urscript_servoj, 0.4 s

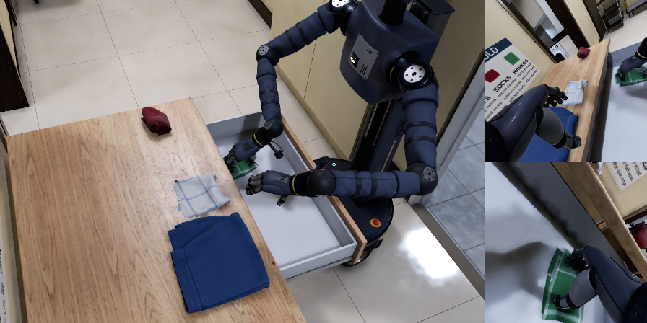R joints 55 13 -97 81 16 -73 84, 538 -23 663, 3 -17 -98, 100 2 3, 68, tips 13 5 124, 21 88 125, 4 89 125, -12 89 122, -28 91 109. L joints 52 58 -43 82 102 -59 -43, 613 318 933, 17 -20 -97, -62 74 -26, 80, tips 15 1 124, 21 -94 125, 4 -94 126, -12 -95 121, -27 -94 107. Torso joints 652. Base. Camera 1084 1075 2046, -30 -60 -74, -92 38 6
servoj([0.9630, 0.2344, -1.6965, 1.4070, 0.2734, -1.2772, 1.4609]) # right
rq_move(73) # right
set_thumb([0.013, 0.005, 0.124]) # right
set_index([0.021, 0.088, 0.125]) # right
set_middle([0.004, 0.089, 0.125]) # right
set_ring([-0.012, 0.089, 0.122]) # right
set_little([-0.028, 0.091, 0.109]) # right
servoj([0.9050, 1.0134, -0.7497, 1.4240, 1.7846, -1.0219, -0.7579]) # left
rq_move(43) # left
set_thumb([0.015, 0.001, 0.124]) # left
set_index([0.021, -0.094, 0.125]) # left
set_middle([0.004, -0.094, 0.126]) # left
set_ring([-0.012, -0.095, 0.121]) # left
set_little([-0.027, -0.094, 0.107]) # left
set_torso([0.652])
set_base([0.000, 0.000, 0.0000])

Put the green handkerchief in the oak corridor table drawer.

servoj([0.9340, 0.0303, -1.6685, 1.2179, 0.2765, -1.3627, 1.5173]) # right
rq_move(74) # right
set_thumb([0.017, 0.006, 0.124]) # right
set_middle([0.004, 0.089, 0.126]) # right
set_ring([-0.012, 0.088, 0.122]) # right
set_little([-0.027, 0.091, 0.109]) # right
servoj([0.9060, 1.0117, -0.7500, 1.4209, 1.7849, -1.0228, -0.7593]) # left
set_middle([0.004, -0.094, 0.125]) # left
set_ring([-0.012, -0.094, 0.122]) # left
set_little([-0.028, -0.096, 0.107]) # left
set_base([0.000, 0.000, 0.0001])
